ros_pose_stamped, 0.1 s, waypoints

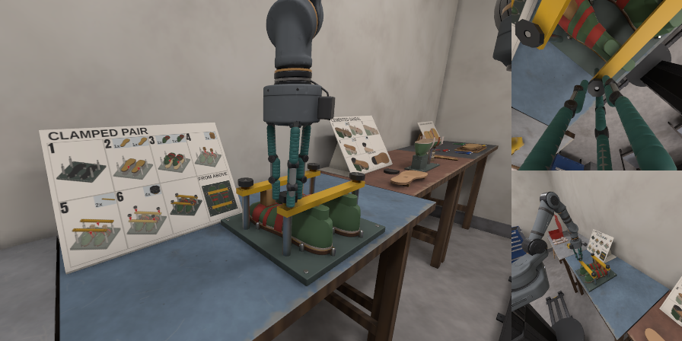R 448 240 148, 0 0 -100, -10 -99 0, 35. Base. Camera 147 557 311, 76 -60 -26, -62 -79 0
pose: {position: {x: 0.4479, y: 0.2397, z: 0.1478}, orientation: {x: 0.999, y: -0.051, z: 0.001, w: 0.000}}
gripper: {position: 0.0346}
base: {forward: 0.0000, left: 0.0000, turn_left: 0.000}

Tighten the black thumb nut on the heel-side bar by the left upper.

pose: {position: {x: 0.4480, y: 0.2385, z: 0.1475}, orientation: {x: 0.911, y: -0.412, z: 0.001, w: 0.001}}
gripper: {position: 0.0288}
base: {forward: -0.0001, left: -0.0004, turn_left: 0.000}
